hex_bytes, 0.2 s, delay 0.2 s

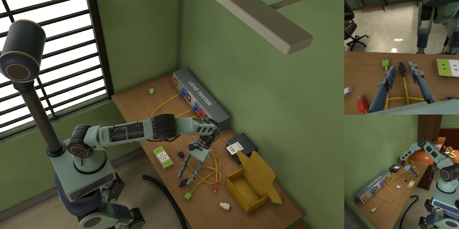R 83 1330 726, -43 74 -51, -77 -1 64, 44. Base. Camera 1378, 1 76 64, 100 -1 0

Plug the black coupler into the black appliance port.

7E67FF81F800800800AEE800800800
